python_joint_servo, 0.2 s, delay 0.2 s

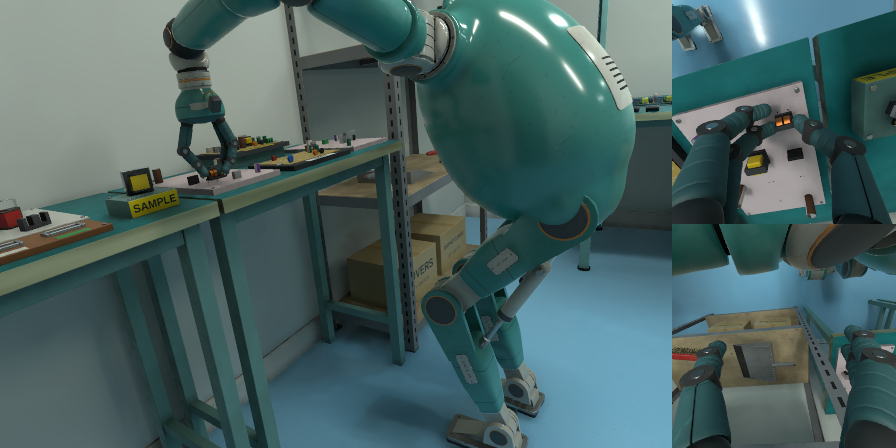R joints 53 110 40 135 -30 113 166, 220 -283 1036, 1 -1 -100, 0 100 -1, 126, tips 0 -75 146, 12 74 147, -12 74 147. L joints 115 124 -91 109 -76 81 84, 377 529 847, 0 1 -100, 27 96 1, 19, tips 0 18 146, 12 -22 147, -12 -14 148. Torso joints 331. Base. Camera -321 1001 949, 62 -73 -29, -78 -61 -12
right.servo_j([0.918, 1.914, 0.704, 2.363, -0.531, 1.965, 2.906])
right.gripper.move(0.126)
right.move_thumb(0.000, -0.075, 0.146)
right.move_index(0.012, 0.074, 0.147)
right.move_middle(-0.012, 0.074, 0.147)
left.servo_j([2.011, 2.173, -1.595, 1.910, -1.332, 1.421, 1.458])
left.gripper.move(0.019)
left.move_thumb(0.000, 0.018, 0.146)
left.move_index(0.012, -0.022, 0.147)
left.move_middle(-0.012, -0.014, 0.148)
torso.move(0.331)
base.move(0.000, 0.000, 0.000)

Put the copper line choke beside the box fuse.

left.servo_j([2.023, 2.110, -1.473, 2.015, -1.304, 1.499, 1.640])
left.gripper.move(0.004)
left.move_thumb(0.000, 0.011, 0.143)
left.move_middle(-0.012, -0.004, 0.145)
